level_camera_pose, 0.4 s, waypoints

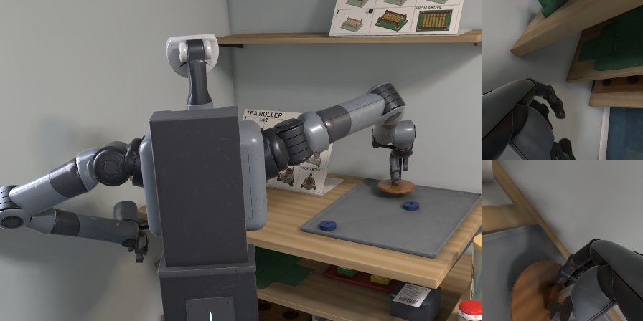R 497 664 1884, -1 100 -1, 23 1 97, 23, tips 17 25 123, 25 64 125, 6 65 124, -13 40 59. L -376 807 1675, 0 100 0, 10 0 -100, 16, tips 18 -24 107, 26 -69 109, 6 -44 75, -13 -40 67. Base. Camera 1530, -2 29 96, 100 7 0
R624666721499600499523501597023t500500500i500500500m500500500r500500500 L406702669500600500510500400016t500500500i500500500m500500500r500500500 B500500500

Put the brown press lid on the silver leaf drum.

R623665721499600499521501598008t503526492i499487496m500488495r500501498 Li500501500m500500499
